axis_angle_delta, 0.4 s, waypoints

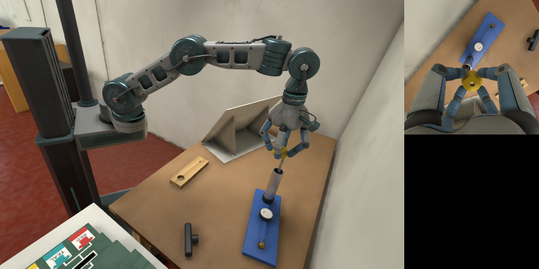R 498 -493 1004, 5 -5 -100, -55 83 -7, 42, tips 0 -30 157, 31 0 157, 0 31 157, -30 0 157. Base. Camera 34 -854 1372, 38 75 -54, 91 -41 8

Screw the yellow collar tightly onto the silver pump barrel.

position: 2.5 -0.2 -1.0; rotation: 0.57 0.58 0.58 5.2; gripper: 2.7; thumb: 0.0 0.6 -0.2; index: -0.8 0.0 -0.2; middle: 0.0 -0.8 -0.4; ring: 1.0 0.0 -0.3
base: 0.0 0.0 0.0
